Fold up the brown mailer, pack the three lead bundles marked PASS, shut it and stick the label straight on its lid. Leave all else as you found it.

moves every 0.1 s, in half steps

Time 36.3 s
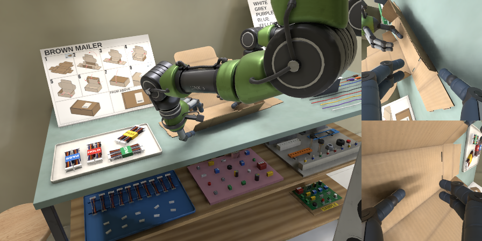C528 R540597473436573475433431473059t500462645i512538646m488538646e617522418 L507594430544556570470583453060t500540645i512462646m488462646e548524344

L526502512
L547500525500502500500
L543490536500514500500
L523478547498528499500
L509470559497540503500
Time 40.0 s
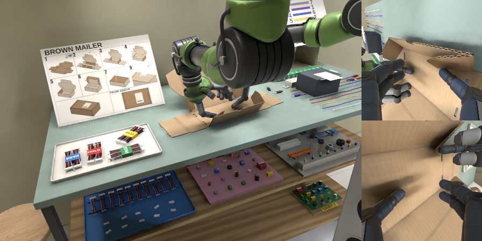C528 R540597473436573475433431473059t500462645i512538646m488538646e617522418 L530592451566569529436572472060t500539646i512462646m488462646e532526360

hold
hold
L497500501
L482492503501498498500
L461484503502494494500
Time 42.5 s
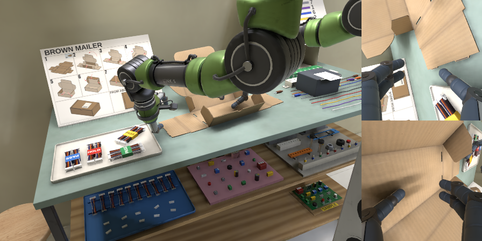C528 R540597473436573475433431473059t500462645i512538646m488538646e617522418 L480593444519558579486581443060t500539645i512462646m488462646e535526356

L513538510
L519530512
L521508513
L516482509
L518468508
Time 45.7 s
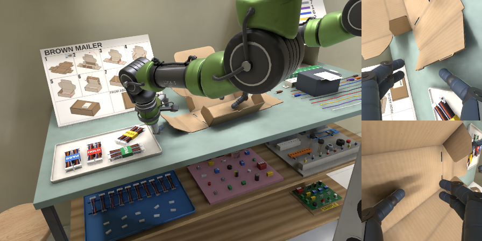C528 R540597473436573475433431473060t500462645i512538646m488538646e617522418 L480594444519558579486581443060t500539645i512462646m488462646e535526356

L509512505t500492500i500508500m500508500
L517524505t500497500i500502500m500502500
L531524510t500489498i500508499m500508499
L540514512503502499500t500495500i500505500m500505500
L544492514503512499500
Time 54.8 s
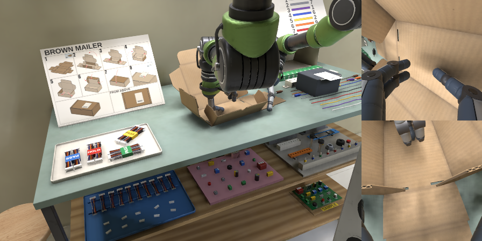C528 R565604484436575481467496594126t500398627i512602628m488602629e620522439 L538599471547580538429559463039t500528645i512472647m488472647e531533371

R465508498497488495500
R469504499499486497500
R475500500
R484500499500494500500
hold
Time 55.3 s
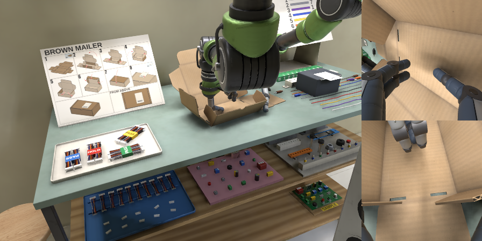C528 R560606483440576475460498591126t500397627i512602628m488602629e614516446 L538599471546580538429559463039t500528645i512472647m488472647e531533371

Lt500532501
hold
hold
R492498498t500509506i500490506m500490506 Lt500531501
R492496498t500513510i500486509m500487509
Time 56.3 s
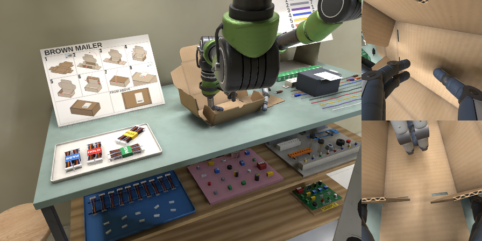C528 R560604482440576474459498591126t500403632i512596633m488584640e615518445 L538599471546580538428559463040t500529645i512472647m488472647e531533371

R495492494500498500500t500519511i500483510m500486505 Lt500529502
R495490494t500521511i500482510m500484506
Rt500523510i500478510m500483506
R492494493499498497500t500524509i500477510m500482506 Lt500528502
Rt500524509i500475511m500473506
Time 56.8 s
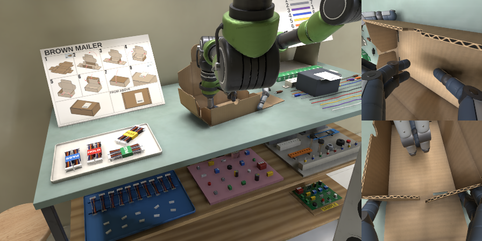C528 R560602482441576474458499591126t500425643i512574644m488571646e616519443 L538599471546580538428559463040t500529645i512472647m488472647e531533371

R492496493t500524507i500480506m500474503
Rt500517506i500489504m500479503 Lt500527502
R490496493t500513505i500493502m500483502
R490494493t500510504i500495502m500484503
Rt500509504i500495502m500486503 Lt500527502
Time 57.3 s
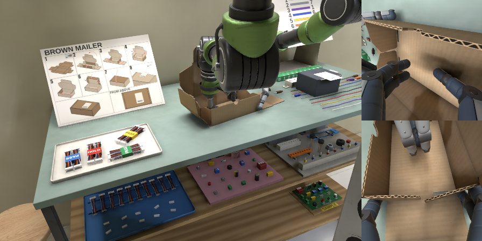C528 R561602482441577474458499591126t500424644i512574644m488570645e616519442 L538599471546580538428559463040t500529645i512472647m488472647e531533371

R490494491t500507503m500488502
R490496493m500489502 Lt500526503
Rt500506502m500490502
hold
Rm500490502 L506526495t500525502
Rt500505502m500491502
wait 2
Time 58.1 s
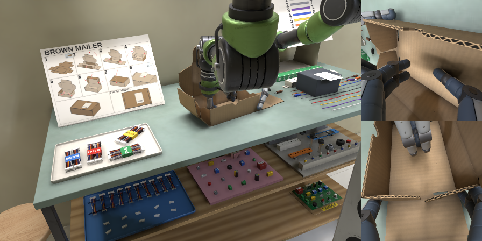C528 R560602482441576474458499591126t500424643i512575644m488570645e616519442 L537599471545581538428558463040t500529645i512472647m488472647e531533371

Ri500493504m500509497
Ri500494504m500514494
Ri500494504m500516492
Ri500490505m500511495
Ri500487505m500504499
Rm500500502
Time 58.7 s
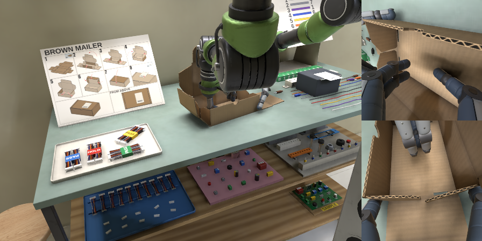C528 R560602481441576473458499591126t500424644i512578644m488587638e616519442 L537599471545581538428558463040t500529645i512472647m488472647e531533371

hold
hold
hold
L508500496t500529501i500496500m500496500
L508470496t500539498i500488500m500487500
L502432492t500548494i500480500m500480500
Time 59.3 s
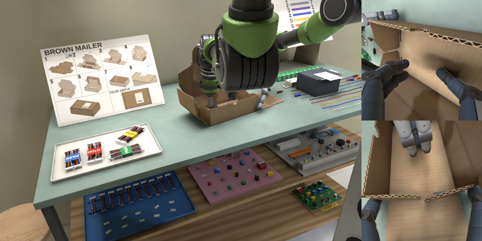C528 R559602481441576473458499591126t500423643i512576645m488586640e616520442 L538597472546580538428559463054t500539647i512468647m488468647e531533371

L493402487t500549489i500476500m500476500
L492378487t500528490
L489370488503498499500t500491502m500491499
L480378483501498498500t500476507
Ri500489504 L467394479501496496500t500477507
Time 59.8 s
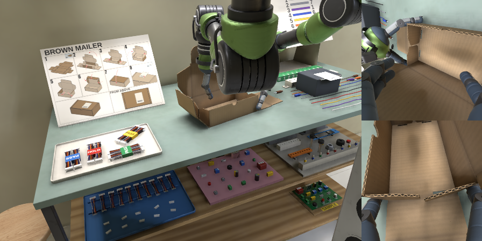C528 R559602481441576473458499591126t500423643i512575645m488586640e616520441 L536574469546580539429560463108t500570642i512445647m488445647e531534369

L442420470504492489500t500487503
L421444459508486482500
L401466448510482476500
L391480441510480474500
L383486438513478473500
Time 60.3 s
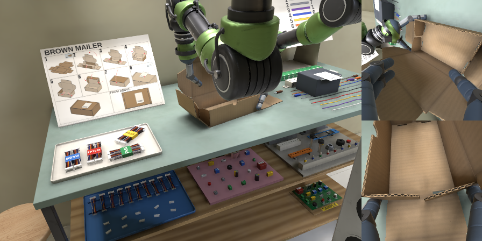C528 R559602481441576473458499591126t500423643i512574646m488586640e616520442 L519562461552571548441570459095t500557645i512444647m488445646e530534364

L383490438512478474500
L390498443512478474500
L401512448510480474500
L426538460513486477500
L452564472517494480500
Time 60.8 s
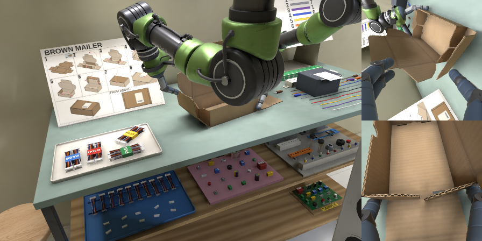C528 R559602481441576473458499591126t500423643i512574646m488586640e616520442 L497563450557555561463583459095t500557645i512444647m488445646e530534361

L478590483518500483500
L495604490518504483500
L508602496517504484500
L518590502517502486500
L531564508514502490500
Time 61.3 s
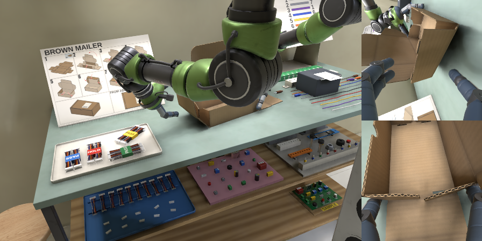C528 R559602481441576473458499591126t500423643i512574646m488586640e616520442 L495582449564539566474592472095t500557645i512444647m488445646e529534361

L542538513511502493500
L550514515508504494500
L549498517510504495500
L547484517513508493500
L545476516515510492500
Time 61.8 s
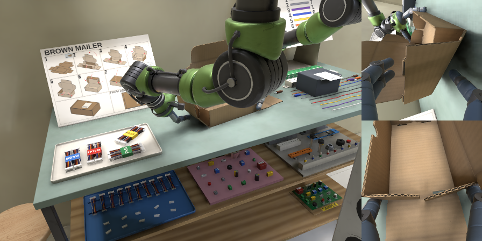C528 R559602481441576473458499591126t500423643i512574646m488586640e616520442 L505586452568530567478595480095t500557645i512444647m488445646e531534359

L548476515516512490500
L548482515516512490500
L537490509513510493500
Lt500498500
hold
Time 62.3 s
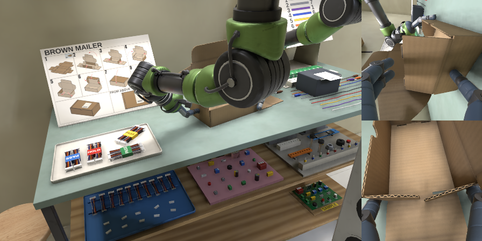C528 R559602481441576473457499590126t500423643i512574646m488586640e616520442 L512582455574521564481598490097t500559645i512444647m488445646e532534359

Lt500497501
hold
Lt500496501
L504500499t500489500i500507499m500509500
L506504495501498496500t500487500i500511499m500513500
L506506494502496494500t500486500i500511500m500513500
L507508490504496493500t500486501i500513500m500512500
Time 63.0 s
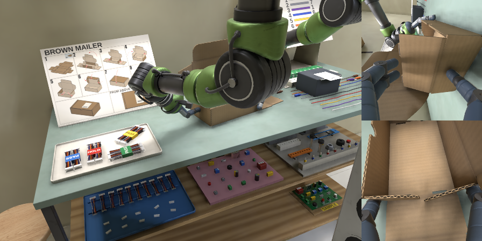C528 R560602482441576473457499590126t500422643i512574646m488586640e616520442 L513583454574520564481598490079t500551645i512454646m488456646e532534358

L507508492t500486501i500513500m500512500
L506508494504498495500t500487501i500512500m500512500
L505508497t500488500i500512500m500512500
L506508500t500488500i500510500m500505500
Ri500489504 L506508500t500488500i500505500m500505500
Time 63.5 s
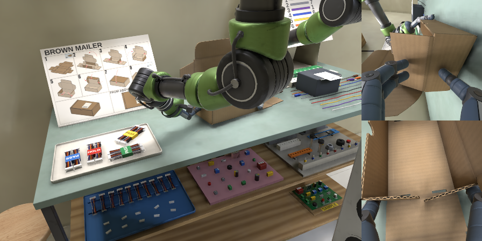C528 R560602482441576472457499590126t500422643i512574646m488586640e616520442 L512585453573519566483598492049t500537645i512471646m488472646e533534358

L506506500t500495500i500501500m500501500
L506506500t500497500i500503500m500505500
L506506500t500495499i500506499m500507499
L508508500498500499500t500492499i500508499m500508499
L510506503496498507500t500492499i500507499
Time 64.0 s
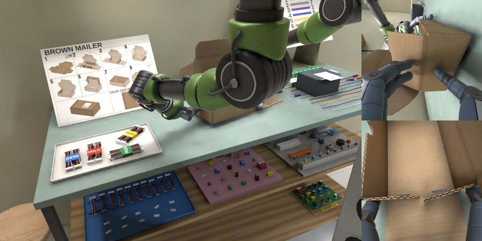C528 R560602482441576472457499590126t500422643i512573646m488586640e616519442 L512586453573518566483598492037t500531644i512476646m488477646e532534358

L513506504491496516500t500493499i500505499
L515504505488494526500t500494499m500502499
L518506503484490537500t500496500i500504499m500503499
L520506504483486547500t500498501i500503500m500501500
L518506503483484553500
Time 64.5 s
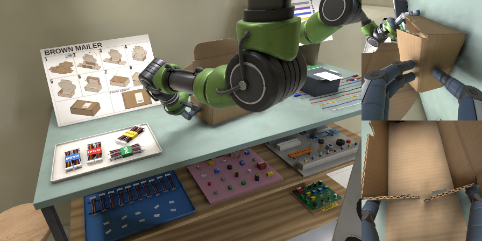C528 R560602482441576473457499590126t500422642i512573646m488586640e616520442 L513588454563540566463591481030t500528644i512480645m488483645e537534352

L518506503485482556500
L514508502485482556500
L512510502487484557500t500498499i500501500
L512512502486486558500t500501500i500500501m500499501
L511512504485488560500i500499501m500498501
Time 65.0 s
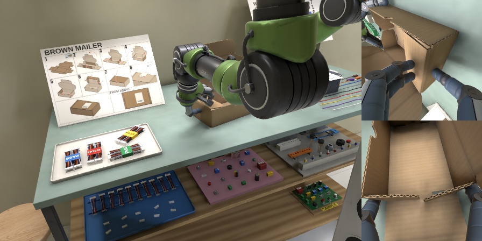C528 R560602481441576473457499590126t500422643i512573646m488586640e616520442 L516591454537565566436569467028t500526644i512480646m488482645e538533343

L513516506482492564500t500502501
L513520506477494568500t500502501
L510524507472498563500m500498500
L506526506469500551500i500501500
L505528506469502540500t500501500
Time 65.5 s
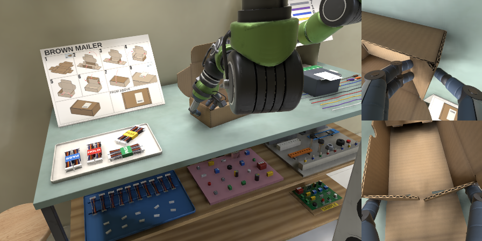C528 R559602481441576473457499590126t500422643i512573646m488586640e616520442 L517596455498585553414525455034t500529646i512478647m488479646e532534348

L503530505467502532500
L503526503471502525500i500500499
Lt500496500i500497500m500496500
Li500497500
Ri500489504 Li500498500
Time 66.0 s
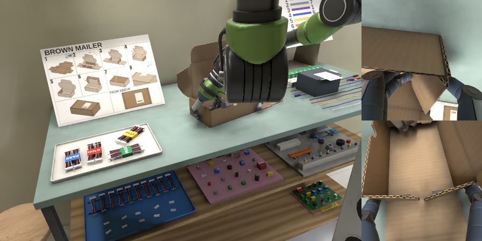C528 R559602481441576473457499591126t500422643i512573646m488586640e616520441 L517601455484591538412504454035t500528646i512475647m488477646e532534358

hold
Lt500498500
hold
L503498499t500498500m500500501
Li500501500
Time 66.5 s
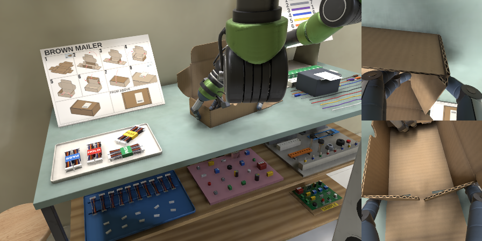C528 R559602481441576473458499591126t500422643i512573646m488586640e616520442 L517601455484591537411503454036t500527646i512474647m488474647e532534358

Lt500497499
Ri500488505 Li500502500
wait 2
Lt500496499m500501499
R501500496500498500500 Lt500493498i500505499m500506498
L499498497t500486496i500511497m500512497
L495498496t500482494i500514496m500514496
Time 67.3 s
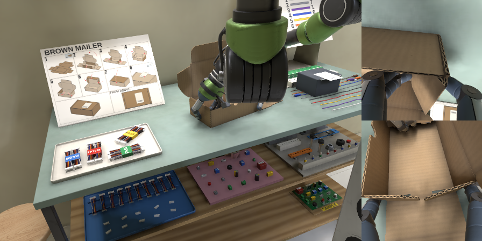C528 R559602481441576473457499590126t500422643i512574647m488586640e616520442 L517601455484591537412503454031t500525645i512477646m488478646e532534358

R499498496500500500500 L494498494t500481493i500514495m500513496
L494498494t500481493i500514495m500510497
R499500496 L494498494500498500500t500482493i500516494m500511496
L494498494
L494498494t500483494i500519494m500514496
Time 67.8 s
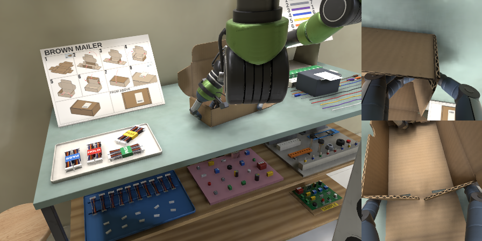C528 R559602481441576473457499590126t500422643i512574647m488586640e616520442 L516601454483591537412503453021t500518643i512479646m488482645e532534357

L494500494i500519493m500515495
L494500494
hold
L497498495
hold
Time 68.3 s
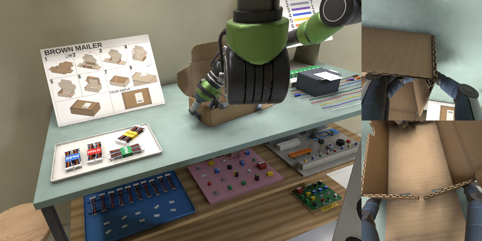C528 R559602481441576473457499590126t500422643i512573647m488586640e616520441 L515601453483591537412503453019t500517642i512479646m488482646e532534356

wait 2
L499496497
L499494497
L499492497t500486495i500520492
L499492496
L499492496
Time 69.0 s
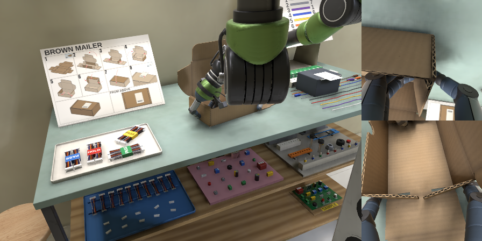C528 R559602481441576473457499590126t500422643i512573648m488586640e616520441 L515600453483591537412503453019t500517642i512479646m488482646e532534356

hold
hold
hold
hold
hold
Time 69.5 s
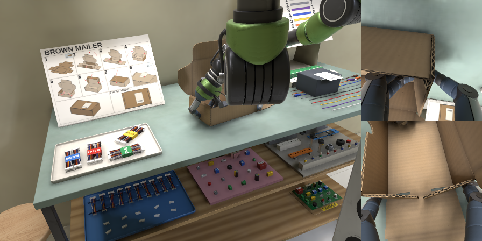C528 R559602481441576473457499590126t500422643i512572648m488586640e616520442 L515599453483591537412503453019t500516642i512479646m488482646e532534356

Rt500503501i500494502 L501502498t500492498i500515494m500511496
R501498498t500501500i500500501 L501506498t500495499i500512495m500508497
Rt500498500i500502499m500502499 L501510498t500498500i500510496m500507498
R504496501499500502500t500497500i500503498m500503497 L500512500t500500501i500507497m500504499
R518494508495496509500t500496499i500503497m500505496 L500512500t500501501i500506498m500501500
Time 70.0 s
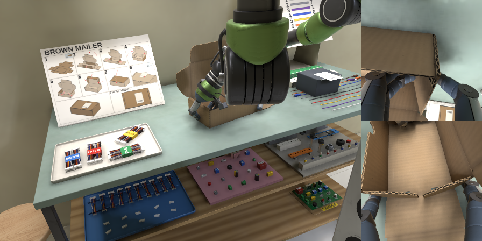C528 R559602481441576473457499590126t500420642i512574647m488587639e616520442 L515601453483591537412503453021t500520644i512481645m488483645e532534356

R534492517490494518500t500491494i500509494m500508494 L501512498t500499500i500504499m500499501
R548490521492494525500t500486490i500516489m500515490 L501510498i500503499
R552490522499494525500t500489492m500510494 Lt500496499i500505499m500501500
R554488523503496524500t500495496i500510493m500503498 Lt500495499
R550488522506496521500m500495503 Lm500502499
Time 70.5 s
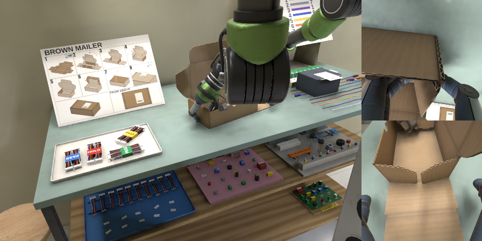C528 R567600485432566468454496589126t500407634i512589637m488600630e619516449 L515602453483591537412503453022t500521645i512481645m488482646e532534356

R535490515m500493504
R519494506504498508500m500494503 L499504497500500500500
hold
hold
hold
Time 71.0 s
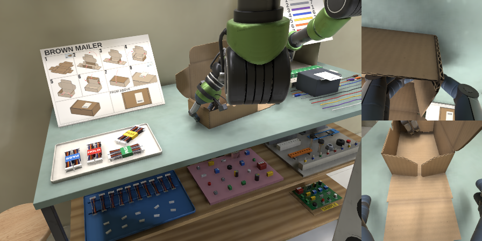C528 R573599488427561469453490588126t500407633i512592635m488592635e622516450 L515602453483591537412503452022t500520645i512481645m488482646e532534356

hold
L501504498
R499498497 Lt500496499i500504500m500502500
hold
hold
R499498497
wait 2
Rt500501501i500499501m500499501
Rt500505504i500495504m500495504
Rt500511508i500489508m500489508
Rt500515510i500485510m500485510
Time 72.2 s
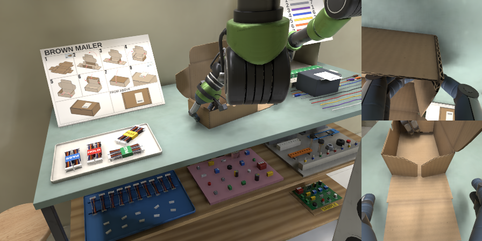C528 R572599487427561469453490588126t500414639i512585640m488585640e622516450 L515602453483591537412503452022t500521645i512481645m488482646e532534356

Rt500513508i500487508m500486508
Ri500491505m500491505
Rt500504502
hold
hold
L497504497504500495500t500490497i500508498m500506498
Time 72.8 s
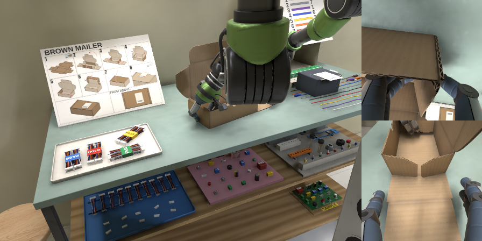C528 R572599487427561469453490588126t500424645i512574647m488574646e622516450 L515602453483591537412503452022t500521645i512481645m488482646e532534356

L495502496505500489500t500482493i500514496m500512496
L491500495509500486500t500479491i500517494m500515494
L491498495509500486500i500517494m500515494
L493496496509500486500t500485494i500515495m500514495
L497494497509500486500t500490497i500512496m500511496
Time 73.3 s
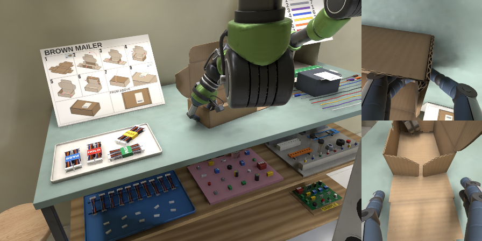C528 R572599488427561469453490588126t500425645i512574647m488574646e622516450 L513602453492591542413514453015t500515643i512483645m488484646e532534353

hold
hold
hold
L501498498501500498500
hold
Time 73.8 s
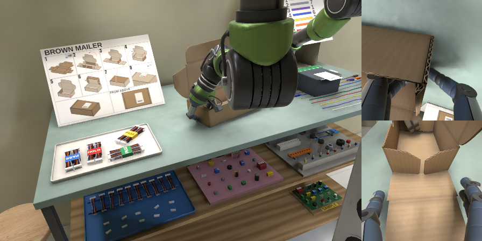C528 R572599488427561469453490588126t500425645i512574647m488574646e622516450 L513602453495590544414518453016t500516643i512483646m488484646e532534351

hold
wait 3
L499498496
L499496496
hold
hold
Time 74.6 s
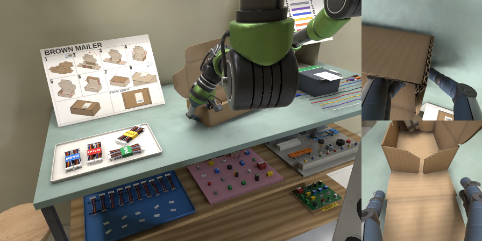C528 R572599488427561469453490588126t500425645i512574647m488574646e622516450 L513601453496590544414519453016t500516644i512483646m488484646e532534351

hold
L501500498499500504500
L503500499498500508500t500489496i500513495m500512495
L503500499496500511500t500487495i500515494m500514494
L502500501495500511500t500485494i500517494m500515494
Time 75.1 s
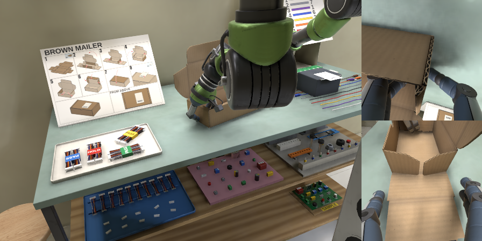C528 R572599488427561469453490588126t500425645i512574647m488574646e622516450 L513601452493590542413515453015t500516643i512483645m488484646e532534352

Lt500484493i500517493m500516493
L500500500t500483493i500518493m500516493
hold
hold
hold
hold
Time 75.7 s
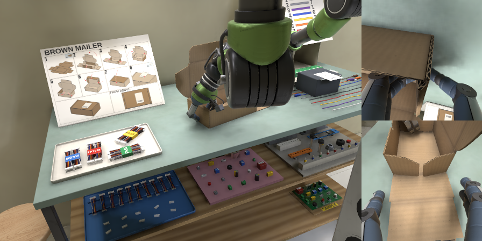C528 R572599488427561469453490588126t500425645i512574647m488574646e622516450 L513602453490591541413512453014t500516643i512484645m488485646e532534353

hold
R498486493511480518500t500509500i500492500m500491500
R497474491522462532500t500513500i500488500m500487500
R497470489532462531500t500512500i500489500m500488500
R498474487540476521500t500511500i500490500m500489500
R498478485545488512500t500512500i500489500m500488500
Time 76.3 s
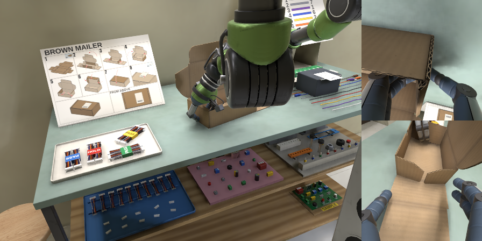C528 R572595486425555464441469575104t500439646i512561647m488559647e623520444 L513602453490591541413512453014t500516643i512484645m488485646e532534353

R498478485546494508500t500511500i500489500m500488500 L501498496
R498476487544494507500t500511500i500489500m500488500
R496470486544480507500t500511500i500489500m500488500
R494464486544466505500t500511500i500489500m500490500
R494460486543456503500t500504500i500496500m500495500
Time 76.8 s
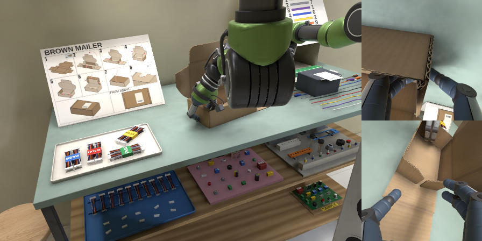C528 R571590484425561475437444553069t500456646i512544647m488541647e627529426 L513602452490591541413512453014t500515643i512484645m488486646e532534353

R493458483541452502500t500504500i500496500m500497500
R493456483539450502500t500503500m500498500
R493456483537450501500t500510498i500493499m500493499
R493456483541452504500t500503500i500498500m500497500
R489458482543452509500t500499500i500499500m500501500
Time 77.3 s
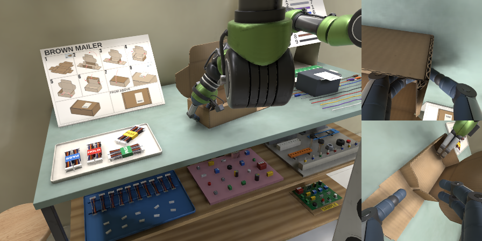C528 R570581481434568469426433510055t500465645i512537647m488535646e626530420 L513602453490591541413512453013t500515643i512484645m488486646e532534353

R486460479546452512500
R477462478545454516500m500502500
R458470474535464523500
R432478470520474529500
R406486466510482535500
